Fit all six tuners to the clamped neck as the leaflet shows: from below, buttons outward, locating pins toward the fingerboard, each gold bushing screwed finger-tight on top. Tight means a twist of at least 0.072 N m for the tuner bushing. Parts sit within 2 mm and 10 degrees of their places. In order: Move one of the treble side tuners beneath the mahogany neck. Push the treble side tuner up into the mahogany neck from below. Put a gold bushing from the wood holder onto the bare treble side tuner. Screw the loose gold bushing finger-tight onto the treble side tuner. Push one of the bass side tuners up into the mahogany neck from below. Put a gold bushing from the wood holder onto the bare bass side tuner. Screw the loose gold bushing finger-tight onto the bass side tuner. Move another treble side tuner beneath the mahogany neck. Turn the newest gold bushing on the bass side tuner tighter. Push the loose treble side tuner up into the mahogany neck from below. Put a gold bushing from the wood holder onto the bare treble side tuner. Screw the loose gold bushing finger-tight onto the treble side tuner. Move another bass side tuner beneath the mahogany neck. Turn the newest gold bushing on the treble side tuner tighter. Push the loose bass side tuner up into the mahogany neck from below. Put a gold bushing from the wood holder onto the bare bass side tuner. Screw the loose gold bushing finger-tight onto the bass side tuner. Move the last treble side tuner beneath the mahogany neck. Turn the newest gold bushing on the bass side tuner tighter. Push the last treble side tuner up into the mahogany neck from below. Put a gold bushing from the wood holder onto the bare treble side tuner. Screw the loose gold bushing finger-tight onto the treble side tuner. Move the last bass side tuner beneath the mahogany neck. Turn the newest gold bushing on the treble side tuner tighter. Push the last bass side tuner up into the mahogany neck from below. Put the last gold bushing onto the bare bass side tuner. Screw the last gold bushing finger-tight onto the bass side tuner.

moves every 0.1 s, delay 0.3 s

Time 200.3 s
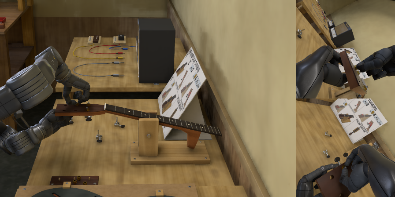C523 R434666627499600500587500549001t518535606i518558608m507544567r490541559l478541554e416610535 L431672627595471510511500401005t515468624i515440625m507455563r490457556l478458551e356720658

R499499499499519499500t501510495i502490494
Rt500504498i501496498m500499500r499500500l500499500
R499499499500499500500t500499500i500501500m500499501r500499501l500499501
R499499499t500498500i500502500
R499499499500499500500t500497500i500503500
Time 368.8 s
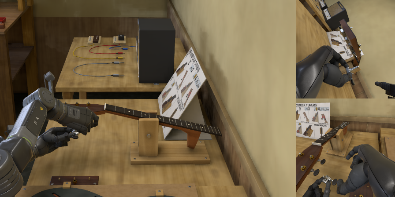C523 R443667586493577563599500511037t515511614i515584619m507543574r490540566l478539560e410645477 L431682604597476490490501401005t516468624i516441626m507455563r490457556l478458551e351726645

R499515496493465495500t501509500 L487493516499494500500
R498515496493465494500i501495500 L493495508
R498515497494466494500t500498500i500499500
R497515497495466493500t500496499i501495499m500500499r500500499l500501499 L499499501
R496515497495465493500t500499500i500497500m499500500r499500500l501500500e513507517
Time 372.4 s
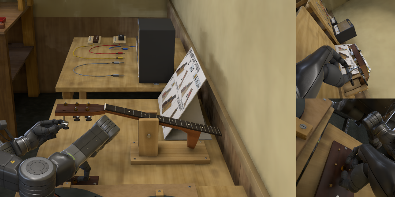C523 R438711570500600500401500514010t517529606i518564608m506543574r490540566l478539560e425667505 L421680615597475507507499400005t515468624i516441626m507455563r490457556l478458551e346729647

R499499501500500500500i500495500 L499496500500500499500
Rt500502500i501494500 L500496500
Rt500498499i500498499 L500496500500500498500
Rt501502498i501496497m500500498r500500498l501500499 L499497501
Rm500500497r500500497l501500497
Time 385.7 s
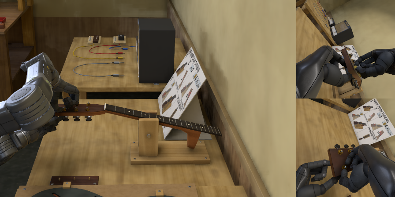C523 R424667615500600499553501585006t518532607i518563608m507543573r490542564l478539559e421621516 L421672615596473507507499400005t515468624i516441626m507455563r490457556l478458551e349727645

R498500501500439501500
R497499502500436500500
R496498502500435500500t500504500i500495500
R495499502500434500500t500505500e496492557 Lt510481493
R496499501500444500500i501495500e493477547
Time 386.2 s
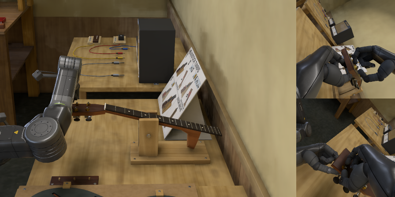C523 R424667615500600499464500593006t518532607i518563608m507543574r490540566l478539559e429646523 L421672615596473507507499400005t515468624i516441626m507455563r490457556l478458551e349728645

R497498501500467499500t500499499i500498499e494477527
R498498500499487499500t500502498i501497498m500500498r500500499l501500499
R498499500t500503498i500496498r500501498
R499499500499509499500m500500497l500500498
R499499500500532499500i501495498r500500498
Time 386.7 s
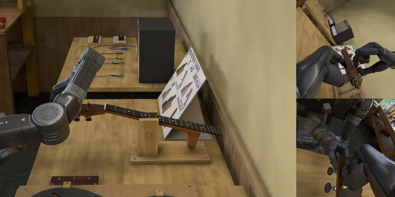C523 R424667616500600501403499525002t518534607i518558608m507543574r490540566l478539559e427643544 L421672615596473507506499400005t515468624i516441626m507455563r490457556l478458551e349728645

R500499500500553499500t500504498m500500498r500500498l500501498
R500499499500563500500t500506498i501495498m500500498
R500499499500564500500i501494497r500501498
R500499499501561500500t501507497i501493496l500500499e494483455
R500499499501559500500
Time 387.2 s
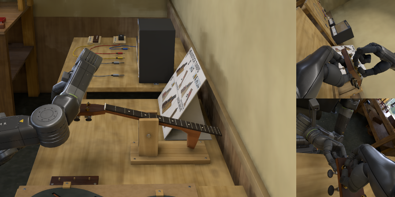C523 R424667616501600499424501565001t518534606i519557608m507543570r490541563l479540556e428643530 L421672615596473507506499400005t515468624i516441626m507455563r490457556l478458551e349728645

R499499499501556500500t501508496i502492495m500501498l500500499
R498499499500556499500
R498499499500555499500t501509496i502490495r499500499l500500499e489464500
R498499499500555500500
R497499499500555500500t501510495i502489494m500500499r500500498e489464525
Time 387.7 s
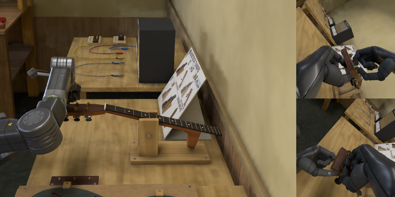C523 R425667615500600499504501600001t518535606i519557608m507544569r490541561l478540555e426635516 L421672615596473507507499400005t515468624i516441626m507455563r490457556l478458551e349728645

R497500499500559500500
R497500500499563499500t501511494i500488492m500500499l501501499e485464549
R497500500499566499500e480464558
R497499500499558499500t502513493m500500499r500501499l500501499
R497499501499537499500
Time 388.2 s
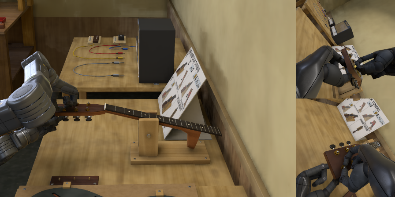C523 R424667614499600500582501557001t518535606i523556608m507544567r490541559l478540554e420618522 L421672615596473507507499400005t515468624i516440626m507455563r490457556l478458551e349727645

Rt503510495i495493495 Lt502482494i503519492
Rt501502499i497498499r500499500
Rt501499500i501500500m500500501r500499501
Rt500498500i502501500
R498499500t500497500i502502500
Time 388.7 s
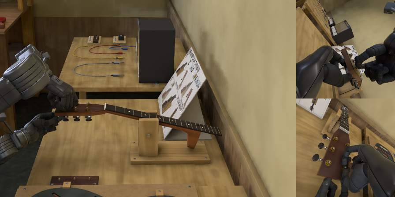C523 R424667614500600501599500484000t516535606i526555607m507544566r490542558l478541553e414608541 L421672615596473507506499400005t514468624i516441626m507455563r490457556l478458551e349727645

Rt500497500i502503500
Rt501498500i499505500m500499503r500500502l501499502
R498499500500499500500t501500500i495505500m500499505r500500503l501499504
R499499500500484500500i493504500m500500505r500500504l500500503e503502486
R499499500500463500500m499500504l500500502
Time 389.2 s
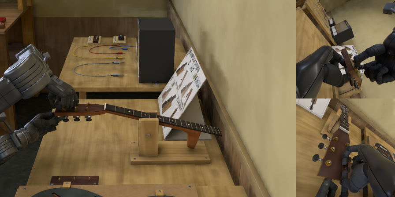C523 R424667614500600500599500484004t516532606i527557608m507544567r490541559l478541553e414608541 L421672615596473507506498400005t513468624i516441625m507455563r490457556l478458551e349727645

R500499499500447500500i497502501r500500502l500500502 Lt505482494i503518493
R500498500500441500500i497501501m500500501r500500502e516526448
R500498501500440500500l500499501
R499498502501441500500i499500500m500500501r500499501l500499501
R499499501501443500500r500499501e512538469
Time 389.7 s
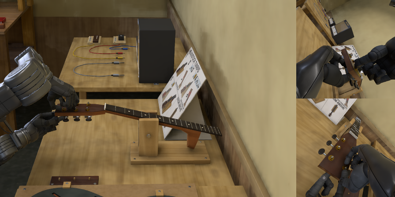C523 R424667614500600500597500523006t517532606i520562608m506543573r490541564l479540557e417611531 L421672615596473507506498400005t513468624i516441625m507455563r490457556l478458551e349727645

R499499502501444500500
R499498502501444500500e515548497
R498498503501443500500l501500501e517556512
R498499502501443500500t500504500i500495500
R497500502500442500500t500505500
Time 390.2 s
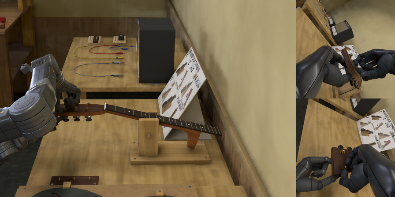C523 R424667615500600499537501593006t517532606i518563608m506543574r490540566l478539559e423626515 L421672615596473507507498400005t514468624i516441625m507455563r490457556l478458551e349728645

R497499501500450500500i500495500
R497499501500469500500t501499500i501494499
R498499501500489500500t500497500i500497499
R498499500500498500500t500502498i501496497m500500499l500500499 Lt506482494
R499499500500508500500m500500498r500500498l500500498
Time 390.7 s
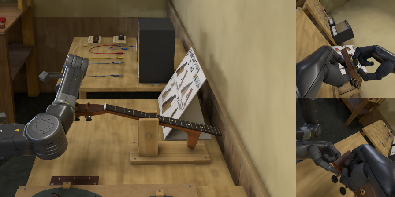C523 R424667615500600500447500585001t517535606i518558608m506543574r490540566l479539560e429645526 L421672615596473507507498400005t514468624i516441625m507455563r490457556l478458551e349727645

R500499499500528499500t501504498i501496498m500500497
R500499499499547499500t501504498i501495497r500500497l500500498e495483467
R499499498500557499500t501505498i501494497m500500498l500500498
R499499498500557500500i501493497m500500498r499501498
R498499498501555500500t500506497l500501498
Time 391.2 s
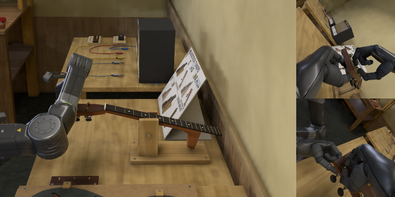C523 R424667616500600500450500587001t517534606i519557608m506543572r490540564l479539558e429645525 L421672615596473507507498400005t514468624i516441625m507455563r490457556l478458551e349728645

R498499499500555500500
R498499499500557499500t501508496i502492495m500500498r500501498e491464515
R497499499500559499500
R497499499500559499500t501509496i501490495l500500499
R497499500500560499500e489469548
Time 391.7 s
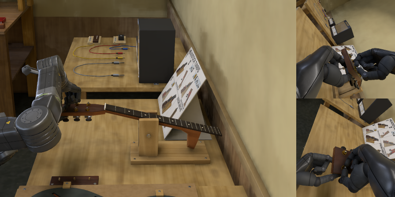C523 R425667615499600500548501587001t517534606i519557608m506543569r490541562l478540555e424629517 L421672615596473507507499400005t514468624i516441625m507455563r490457556l478458551e349727645

R497499500499560499500t501510495i501489494m500501499r500500499
R496499499499557499500e484475551
R497499499499538499500t502511494i503488492m500501498r500501499l501500499e485480535 Lt507481494
R498499500499517499500t502509496i502490495m500500499e489485516
Rt501503499i501497499m500499500r500499500l500501500
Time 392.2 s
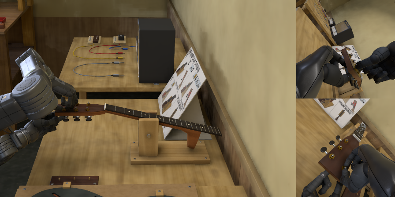C523 R424667614499600501598501517001t517534606i518557608m506544567r490541560l478540554e420617533 L421672615596473507507498400005t514468624i516441625m507455563r490457556l478458551e349727645

Rt500499500i500501500m500500501r500499501l500500501
Rt500498500i500502500m500500501
Rt500497500i499503500
R498499500t500497500i499503500
Ri499504499m500499503r500500502l500500502
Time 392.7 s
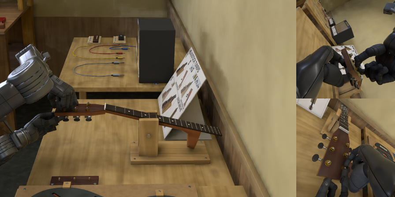C523 R424667614500600500599500484001t517534606i519557609m506544566r490541560l478541554e416611541 L421672615596473507507499400005t514468624i516441625m507455563r490457556l478458551e349727645

Rt500500501m500498504r500499503l501498503
R499498500500487500500t500501500m500499504r500498503
R499498501500464501500r500499503l501499503e509509467
R500499500500444501500m500500502 Li503517494
R500499500500436500500m500500502e515528445
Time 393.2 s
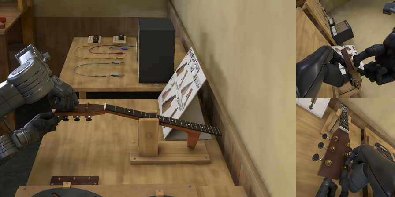C523 R424667614500600500599500484007t517531606i518562608m506543570r490541562l478540556e416611542 L421672615596473507507499400005t514468624i516441625m507455563r490457556l478458551e349727645

R500499501501436500500m500501502r500501501
R499498502501440500500
R499498502501442500500m500501501r500500501e509534472
R499498502501444500500
R498498503501445500500e512543499
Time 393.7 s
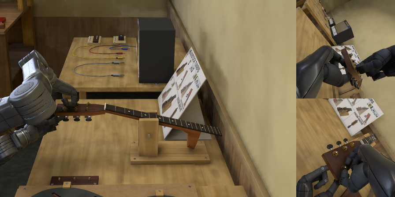C523 R424667614499600499579501562006t517532606i518563608m506543573r490540565l479539559e422620522 L421672615596473507507499400005t514468624i516440626m507455563r490457556l478458551e349728645

R498499503501444501500e514550515
R498500502501442501500
R498498502501440500500
R496499502500437500500
R496498502500435500500t501505500i501495500
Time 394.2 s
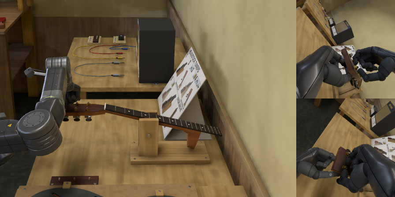C523 R424667615500600499496501600006t517532606i518563608m506543574r490540566l479539559e427639517 L421672615596473507507499400005t514468624i516440626m507455563r490457556l478458551e349728645

R496499501500435500500e495491557
R496499501500449500500t500504500i500495500e493479543
R497498501500474499500t500497500i499500500e495479521
Rt500502498i501497498m500500499r500500499l500500499 Lt508481493
Rt500502498m500500498r500501498
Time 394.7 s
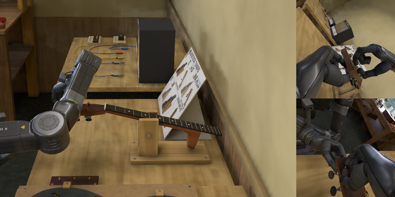C523 R424667615499600500407499537001t518535606i519559608m506543574r490540566l479539559e427644543 L421672615596473507507499400005t514468624i516440626m507455563r490457556l478458551e349727645

R499499499499515499500t500503498i500496498m500500497r500500498l500501498
R500499500499538499500t500504498i500495498r500500498
R500499499500558499500t501505498i501495498m500500497r500500497l500501498
R500499499500565500500t500506498i501494498l500500498
R500499498500564500500t500507497m500500498r500501498l500500498e495485447
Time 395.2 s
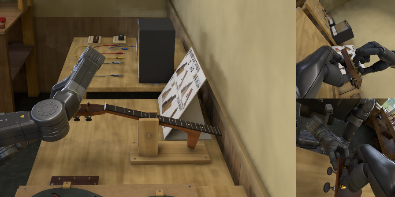C523 R423667616500600500404500530001t518534606i519557607m506543572r490540564l479539558e427642543 L421672615596473507507499400005t514468624i516441626m507455563r490457556l478458551e349728645

R500499499501561500500i501493497
R499499499501558499500t501508496i502492496m500500499r500501499
R499499499501555499500t501509496i502491495e488467480
R499499499500554500500i502490495m500500499r499500499l500501499
R498499499500553500500t501510495e486460503
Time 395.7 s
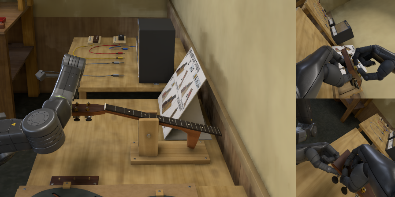C523 R424667615500600499473501596001t518535606i518557608m507544569r490541561l478540555e427637519 L421672615596473507507499400005t514468624i516441626m507455563r490457556l478458551e349727645

R498499499500554499500i501489494m500501499r500500499e484456515
R497500499500556499500t501511494i501488493m500501499r500501499l501500499
R497500499499560499500e483460541
R497499499499564499500t501513493i503487492m500500499r500501499
R497499499499565499500e480472559
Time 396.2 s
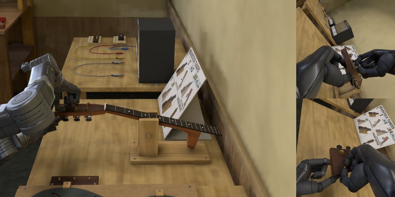C523 R424667615499600500566501575001t518535606i518557608m507544567r490541560l478541554e419615519 L421672615596473507507499400005t514468624i516440626m507455563r490457556l478458551e349727645

R497499500499554499500
R498499500499531499500t501514492i503486491m500500498r500500499l500501499
Rt501508496i502492495m500500499l500500499
R499499499500502500500t500501500i500499500m500500501r500500501l500500501
Rt500499500i499501500r500500501l500499501
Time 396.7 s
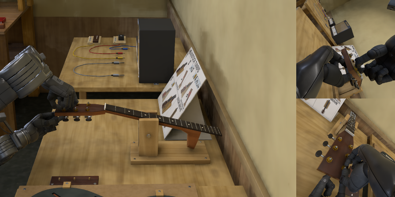C523 R424667614499600500600501494001t518535606i518557608m507544566r490542559l479541553e412604538 L421672615596473507506499400005t514468624i516441626m507455563r490457556l478458551e349728645

Rt500498500i499502500m500500501
Rt500497500i500503500
Rt500497501i500503500
Rt500498500i500504500m500500503r500500502l501500502
R498499501500497500500m500499505l500500503
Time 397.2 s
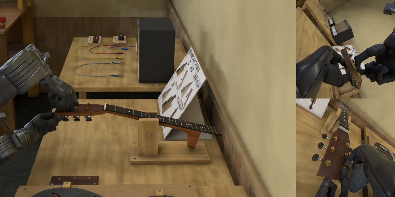C523 R424667614500600500599500484002t518534606i518558608m507544566r490542559l478540554e411604541 L421672615596473507507499400005t515468624i516441626m507455563r490457556l478458551e349728645

R499499501500478500500m500500505l500500503
R499499501500455500500i500500499m500500504r500500502e513512460
R500499501500439500500m500500503l500500502
R500499501500435500500r500500502e518530445
R499499501501438500500r500500502
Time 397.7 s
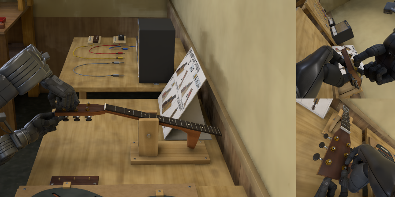C523 R424667614499600500600501493007t518531606i518563608m507544571r490542561l478540556e412605539 L421672615596473507506499400005t514468624i516441626m507455563r490457556l478458551e349728645

R498498502501441500500
R499499502501444500500r500499501l501499501
R499498503501446500500r500499501
R498498503501447500500e519557503
R498498502501443500500r500499501e521569522
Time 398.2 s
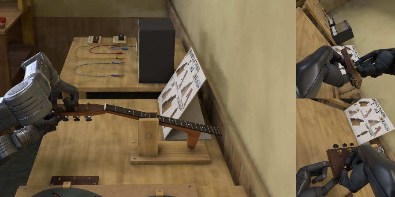C523 R424667615499600499560501580007t518531606i518563607m507544574r490542564l478540558e420618517 L421672615596473507507499400005t515468624i516441626m507455563r490457556l478458551e349727645

R498501501500440501500
R498500501500437501500
R496499502500436500500t500502500i500498500
R495499502500434500500t500505500i500495500e498503556
R495499501500436500500e493483553
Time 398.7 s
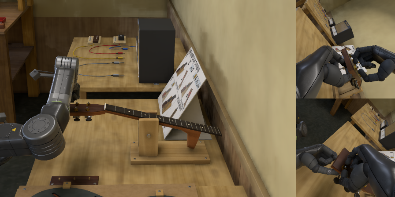C523 R424667615500600499462501592007t518531606i518563607m507544574r490540566l479539559e429646525 L421672615596473507507499400005t515468624i516441626m507455563r490457556l478458551e349728645

R496498501500456500500i501495500e493477536
Rt500500499i500498499
R498499500499496499500t500502498i500498498m500500499r500500499l500500499
R499499500499502499500t500504498i500497498m500500498r500500498l500500498
R499499500499522499500m500500497r500500498
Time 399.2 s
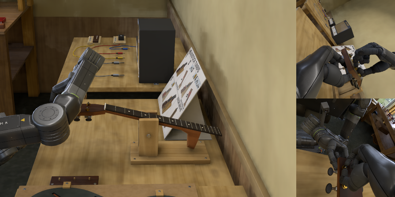C523 R424667616499600501404499528001t518534607i518558608m507544574r490540566l479539559e427643543 L421672615596473507507499400005t515468624i516441626m507455563r490457556l478458551e349727645

R500499500499545499500i501496498m500500497r500500497l500501498
R500499499500561500500t500505498i501495498m500500497r500500497l501501498
R500499499501564500500m500500497r500500497l501501498
R500499499501563500500t501506497i501494497m500500497r500501498l500500498
R500499499500560500500t501507497i501493497l500500498e491476461
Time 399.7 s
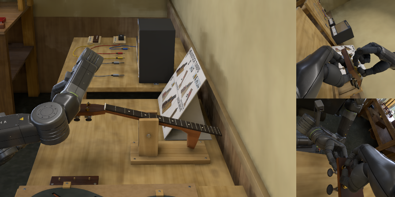C523 R424667616500600499419501558001t518534606i519558607m507544570r490540562l478540557e428642532 L421672615596473507506499400005t515468624i516441626m507455563r490457556l478458551e349728645

R499499499500557500500t501508497r499501499
R498499499500555499500t501508496i502492496
R498500499501553499500t501509496i502491496
R498500499500554499500i502490495e489465507
R497500499500554499500t500510495i501490494
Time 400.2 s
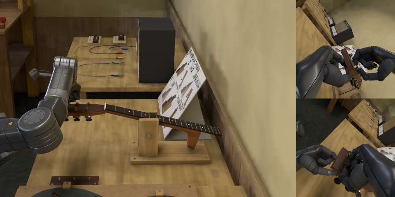C523 R425667615499600499497501600001t518535606i518557608m507544567r490541560l479540554e426634516 L421672615596473507507499400005t515468624i516441626m507455563r490457556l478458551e349727645

R497500500499558499500e486459533
R497500500499562499500t501511494i502489493m500501499r500501499e482457545 Lt509481494
R497500500499565499500
R497500500499565499500t501512494i503487493l500501499e480472559
R497499500499549499500t501513493i502487492m500500499r500500499
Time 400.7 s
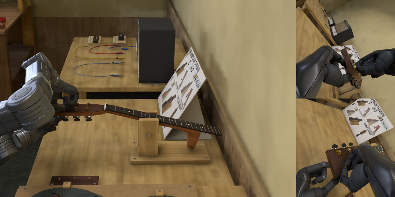C523 R424667614499600500576501565001t518535606i518557608m507544567r490541560l479540554e420618520 L421672615596473507507499400005t515468624i516440626m507455563r490457556l478458551e349727645

R498499500499526499500t501512494i503488493
Rt500506497i501494497
Rt500499500i499500500m500500501r500500501l500499501
Ri499501500
Rt500498500i499502500
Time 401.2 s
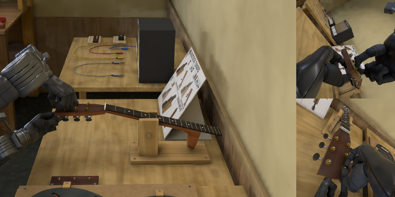C523 R424667614500600501599501484001t518535606i519557608m507545565r490542558l478541553e412606541 L421672615596473507506499400005t515468624i516441626m507455563r490457556l478458551e349728645

Rt500497501i499503500
Rt500497500i499503500
Rt500499500i499503500m500499503r500500502l501500502
R498499500500493500500i500502500m500499505r500498503
R499499501500473500500m500500505r500499504
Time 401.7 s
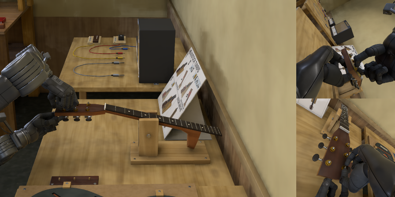C523 R424667614500600500599500484004t518533606i518559608m507545566r490542559l478540554e412606541 L421672615596473507506499400005t515468624i516441626m507455563r490457556l478458551e349728645

R500499501500453500500m499500504r500498503l500500502e513513457
R500499501500442499500i500501500r500500502
R500499501500440499500m500500502r500500502l500500502
R499499501500441500500
R499498501501442500500m500500501l500500501e513536464
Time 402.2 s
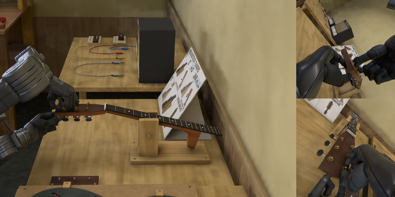C523 R424667614500600500597501524006t518532606i518562608m506544572r490540564l478540557e416610529 L421672615596473507506499400005t515468624i516441626m507455563r490457556l478458551e349727645

R499498502501444500500r500500501
R499498502501446500500l500499501
R499499502500446500500
R499499502500446501500
R498499502500444501500l501500501
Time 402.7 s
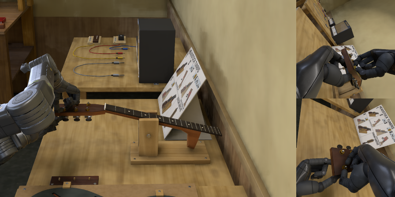C523 R424667615500600499544501590006t518532606i518563608m506543574r490540566l478540558e422623515 L421672615596473507507499400005t515468624i516441626m507455563r490457556l478458551e349727645

R497499502501441500500
R496499502501439500500
R496499502500440500500i500499500
R496499501499439500500t500505500i501495500e498503560
R496499501499439499500e492490558
